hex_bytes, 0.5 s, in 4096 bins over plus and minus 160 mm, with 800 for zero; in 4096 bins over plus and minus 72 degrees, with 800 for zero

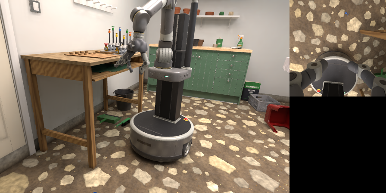R -43 175 1000, -5 100 2, -88 -5 47, 42, tips 0 -34 176, 30 122 160, 0 31 178, -30 122 159. Base. Camera 999, 1 32 95, 100 -5 0

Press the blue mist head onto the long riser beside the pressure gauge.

8017E0A39800800800B9E800800800800800800800800800800800800800800800
